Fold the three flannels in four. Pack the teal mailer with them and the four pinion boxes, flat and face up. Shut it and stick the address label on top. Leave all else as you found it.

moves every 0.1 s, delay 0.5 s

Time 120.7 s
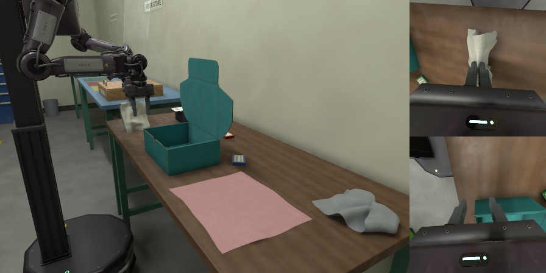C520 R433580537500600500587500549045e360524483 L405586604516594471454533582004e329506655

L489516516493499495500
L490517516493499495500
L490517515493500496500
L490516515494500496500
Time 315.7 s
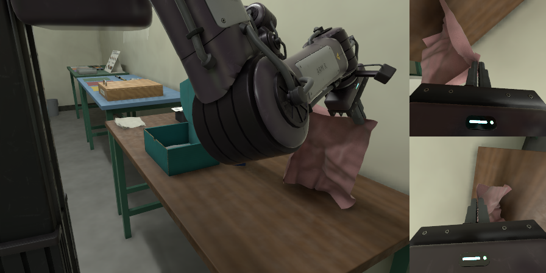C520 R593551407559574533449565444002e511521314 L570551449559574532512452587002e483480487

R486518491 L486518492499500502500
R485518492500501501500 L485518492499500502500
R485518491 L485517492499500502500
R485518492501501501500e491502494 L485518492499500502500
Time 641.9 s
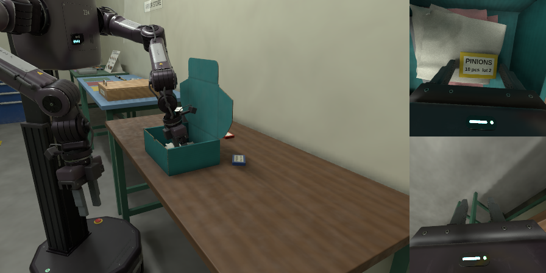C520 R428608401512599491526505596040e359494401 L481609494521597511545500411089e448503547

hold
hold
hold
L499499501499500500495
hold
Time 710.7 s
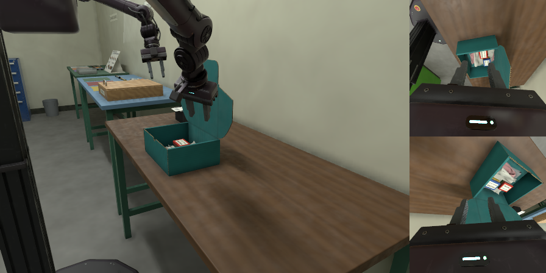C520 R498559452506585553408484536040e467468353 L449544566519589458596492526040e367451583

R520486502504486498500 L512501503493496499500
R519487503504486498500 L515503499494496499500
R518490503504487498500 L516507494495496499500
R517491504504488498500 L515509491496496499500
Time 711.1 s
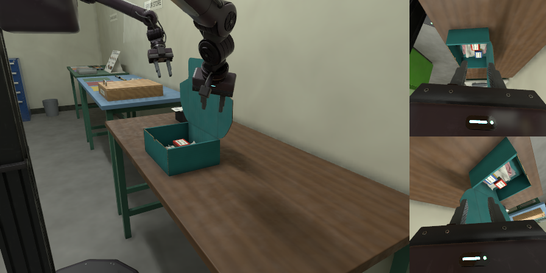C520 R508552452497580559402487513040e469467354 L457543571525581448593495537040e372453583

R514493504504488498500 L513508491496497499500
R511496505503489498500 L510506493497498499500
R508500509503490498500 L505503495
R505503513503490498500
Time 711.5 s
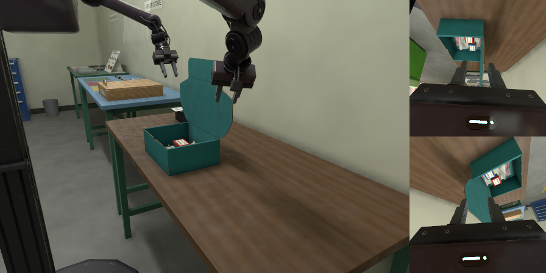C520 R518546453485577563401490489040e474471360 L463544573531575441590498544040e377456582

R502506517503490498500
R500508519502491498500
R499508517502492498500
R499506513502494498500
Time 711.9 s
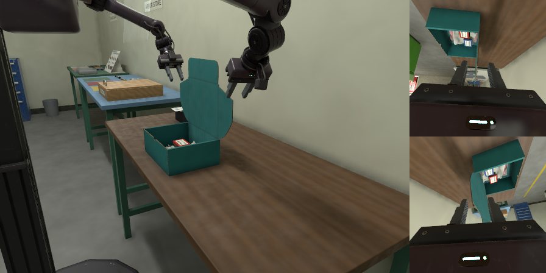C520 R525543455476573564404494471040e481473369 L470548569534571438588500548040e382461581

R499503507
R498500501
R498499499500500500500
R498499499
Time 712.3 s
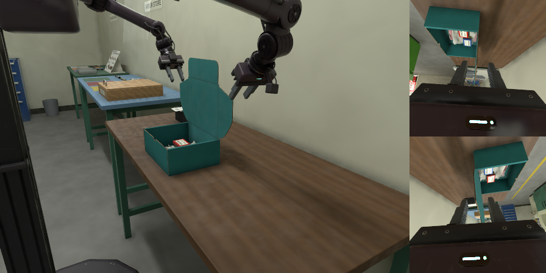C520 R527546462468571563410498457040e487475381 L470548569534571438588500548040e382461581

hold
hold
hold
hold
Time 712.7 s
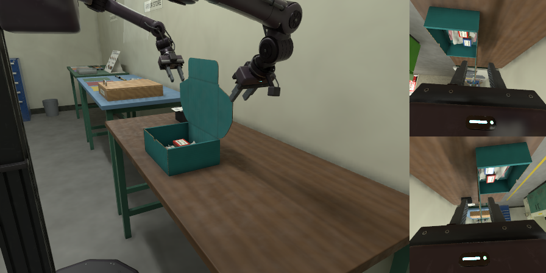C520 R527548466466571562412500452040e488476386 L470548569534571438588500548040e382461581

L499499498
hold
R498499499
hold
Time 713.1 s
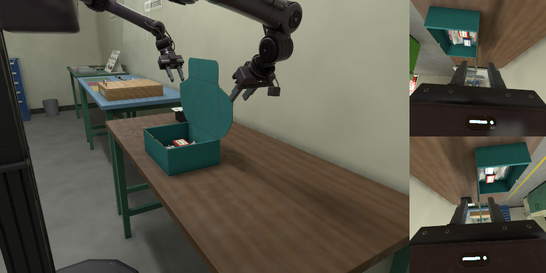C520 R527548466466571562412500452040e488476386 L470548569534571438588500548040e382461581

hold
R497502502500500500497 L500503496500500500497
R495506506 L502506493
R493510508 L504509490
R492512509 L505512489
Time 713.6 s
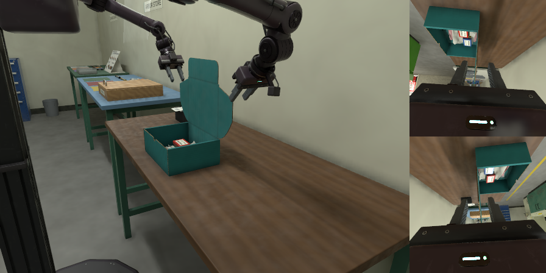C520 R527548466466571562412500452040e488476386 L470548569534571438588500548040e382461581

R492513511 L505513488
R491513512500500500497e501504510 L505513487500500500497
R491513511 L506513487
R492511510500500500497 L505512488500499500497
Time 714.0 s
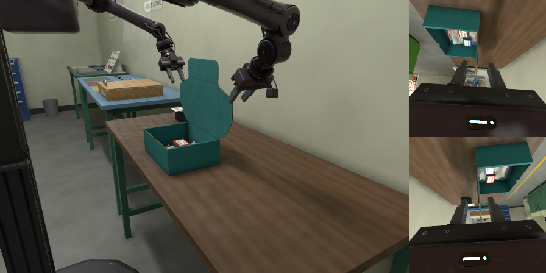C520 R526550468466571562413500452040e488476387 L471550567534571438588500548040e382462581

R493510508 L504509490
R494507507500500499497 L502507492500500500497
L501503496
R498500500500500500497 L500500498500500500497
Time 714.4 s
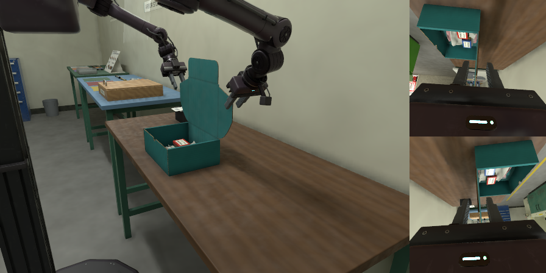C520 R523556473465571562413500451034e488479389 L474556562534571438588500548034e385466580

hold
R498499500500500500497 L498499499500500500497
hold
R498499499500500500497 L499499499500500499497
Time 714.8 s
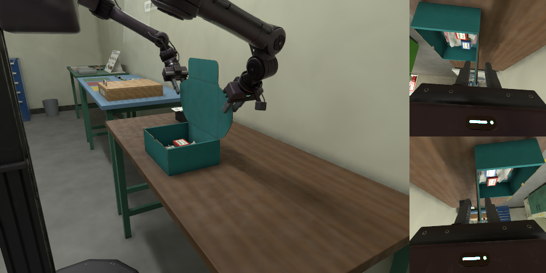C520 R521560477466571562413500451028e488481391 L476561558534571438588500548028e388469579

L499499499
R499499499500500500497 L498499499500500500497
hold
R498499500500500500497 L499499500500500500497
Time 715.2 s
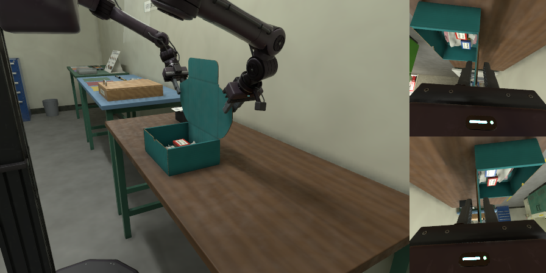C520 R521560477466571562413500451022e488482392 L476561558534571438588500548022e388469578

hold
hold
R498499499501500500497 L499500499500500500497
hold
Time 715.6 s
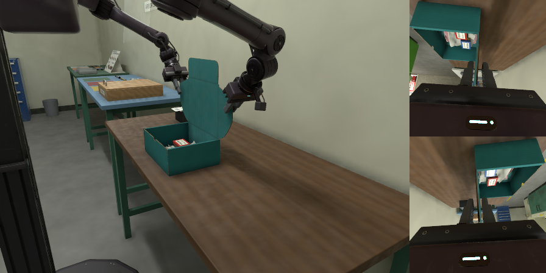C520 R521560476465571562413500451016e488482392 L476560558534570438588500548016e388469579

R499499499500500500497 L498499499501500500497
hold
R498499500500500499504 L499499499500500500500
hold
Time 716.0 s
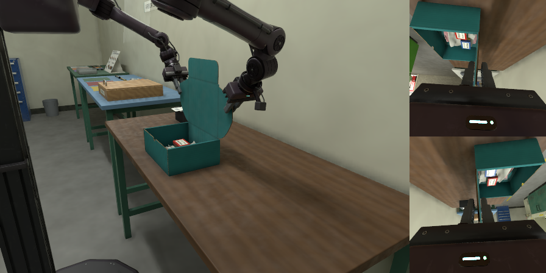C520 R521560477465571562413499451010e488482392 L476560558534570438588500548010e388469578

R498499499500500500497 L499499499500500500497
R499499499500500500497
hold
hold
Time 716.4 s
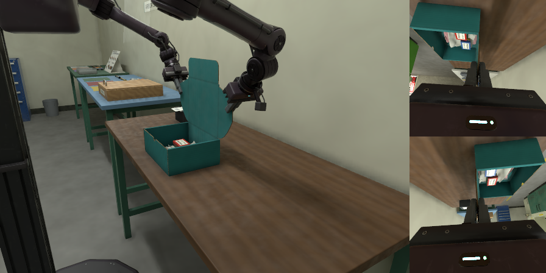C520 R521560476465571562413500451004e488482392 L476561558534571438588500548005e388469579

hold
L499499499500500500507
hold
hold
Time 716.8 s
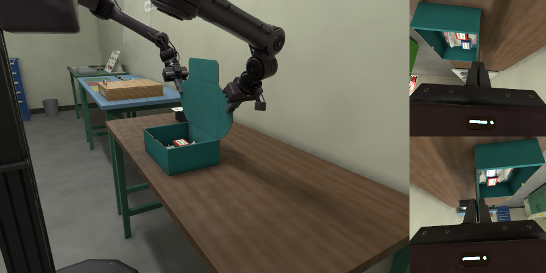C520 R521560476466571562413500451006e488482391 L476561558534571438588500548002e388469578

R498499499500500500507
hold
hold
hold
